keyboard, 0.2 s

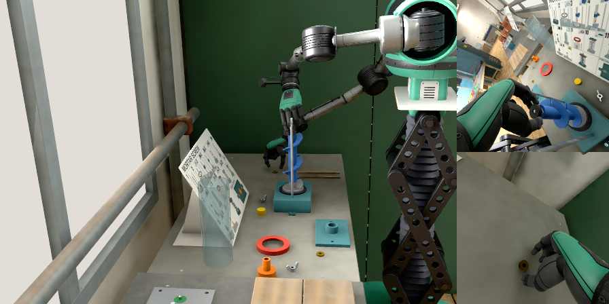R 159 763 2069, 0 100 0, -87 0 48, 26, tips 15 18 124, 15 75 125, 6 43 74, -10 40 66, -21 39 59. L 197 515 1751, 21 97 -6, 30 0 95, 23, tips 16 -26 124, 24 -65 125, 6 -63 126, -10 -41 65, -21 -39 58. Base. Camera 795, -2 32 95, 100 5 0

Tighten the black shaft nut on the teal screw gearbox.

L> d1 r1 w1 e25 x16 thumb -1 -2 0 index 0 1 0 middle 0 2 -1 ring 0 0 -1
